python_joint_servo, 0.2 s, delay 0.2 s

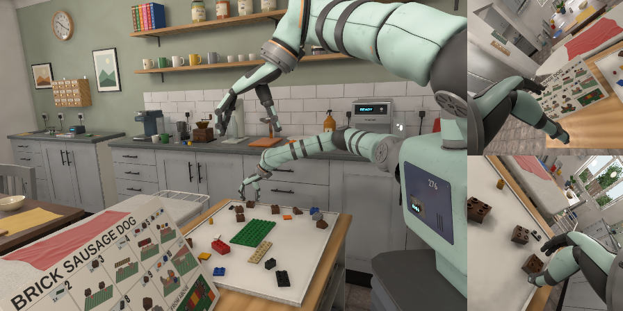R joints 24 92 -32 76 100 -44 23, 486 -624 897, 0 0 -100, 96 -28 0, 47, tips 13 10 105, 20 68 106, 5 70 105. L joints 138 61 -83 92 134 -107 95, 486 107 1300, 0 0 -100, -100 0 0, 81, tips 13 10 103, 18 -89 104, 3 -90 105. Torso joints 235. Base. Camera 494 699 1385, 4 -97 -22, -100 -3 -6
right.servo_j([0.415, 1.602, -0.562, 1.324, 1.745, -0.760, 0.409])
right.gripper.move(0.047)
right.move_thumb(0.013, 0.010, 0.105)
right.move_index(0.020, 0.068, 0.106)
right.move_middle(0.005, 0.070, 0.105)
left.servo_j([2.402, 1.067, -1.455, 1.608, 2.333, -1.876, 1.665])
left.gripper.move(0.081)
left.move_thumb(0.013, 0.010, 0.103)
left.move_index(0.018, -0.089, 0.104)
left.move_middle(0.003, -0.090, 0.105)
torso.move(0.235)
base.move(0.000, 0.000, 0.000)

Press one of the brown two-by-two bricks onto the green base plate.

right.servo_j([0.412, 1.566, -0.572, 1.305, 1.710, -0.736, 0.403])
right.gripper.move(0.033)
right.move_thumb(0.013, 0.018, 0.104)
right.move_index(0.020, 0.060, 0.105)
right.move_middle(0.005, 0.062, 0.105)
